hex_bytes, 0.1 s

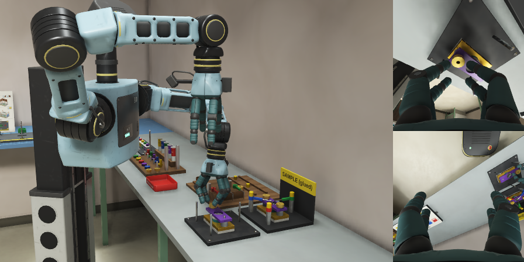R 24 185 893, 0 100 0, 16 0 99, 112, tips 19 -66 131, 19 66 131, -19 66 131, -19 -66 131. L 50 478 1235, -10 98 -18, 88 0 -48, 27, tips 18 21 131, 19 -22 131, -19 -21 131, -19 21 131. Base. Camera 566, 0 20 98, 100 -1 0

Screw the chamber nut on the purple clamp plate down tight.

80080080080080080000080080080080080080080080080080080080080481F8267A07F95FCC23800800800800800800800800800800800800800800800
